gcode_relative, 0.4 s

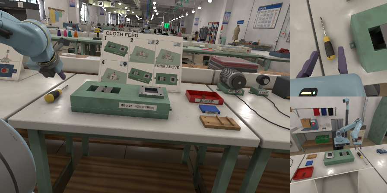R 575 136 104, 69 -5 -73, -7 -100 0, 54. Base. Camera -56 -173 298, 93 -1 -36, 3 -100 8

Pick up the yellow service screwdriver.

G91 G1 X1.8 Y19.5 Z-34.0 A-0.5 B-8.8 C6.4 S54.5
